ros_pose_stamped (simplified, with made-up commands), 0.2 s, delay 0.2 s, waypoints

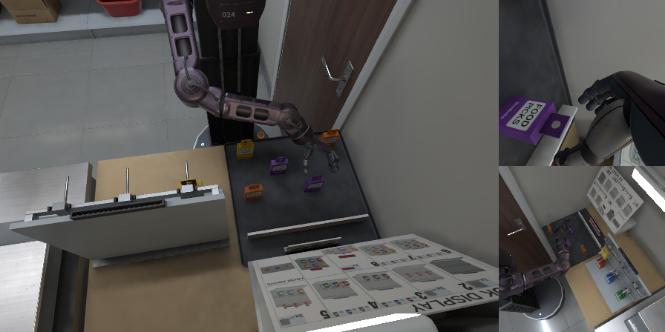R 557 164 1007, 67 -3 -74, 4 100 0, 63, tips 13 1 105, 18 77 106, 3 77 105, -11 77 102, -22 75 92. Base. Camera 887 -150 1768, -44 13 -89, 21 98 4
pose: {position: {x: 0.5573, y: 0.1644, z: 1.0073}, orientation: {x: 0.017, y: 0.933, z: -0.009, w: 0.358}}
gripper: {position: 0.0625}
thumb: {thumb_x: 0.0127, thumb_y: 0.0015, thumb_z: 0.1046}
index: {index_x: 0.0178, index_y: 0.0767, index_z: 0.1057}
middle: {middle_x: 0.0030, middle_y: 0.0766, middle_z: 0.1055}
ring: {ring_x: -0.0107, ring_y: 0.0772, ring_z: 0.1024}
little: {little_x: -0.0225, little_y: 0.0751, little_z: 0.0916}
base: {forward: 0.0000, left: 0.0000, turn_left: 0.000}

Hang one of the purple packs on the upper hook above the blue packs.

pose: {position: {x: 0.5579, y: 0.1640, z: 1.0043}, orientation: {x: 0.017, y: 0.934, z: -0.009, w: 0.358}}
thumb: {thumb_x: 0.0129, thumb_y: 0.0008, thumb_z: 0.1046}
middle: {middle_x: 0.0030, middle_y: 0.0764, middle_z: 0.1055}
ring: {ring_x: -0.0106, ring_y: 0.0773, ring_z: 0.1024}
little: {little_x: -0.0227, little_y: 0.0780, little_z: 0.0910}
base: {forward: -0.0001, left: 0.0000, turn_left: 0.000}
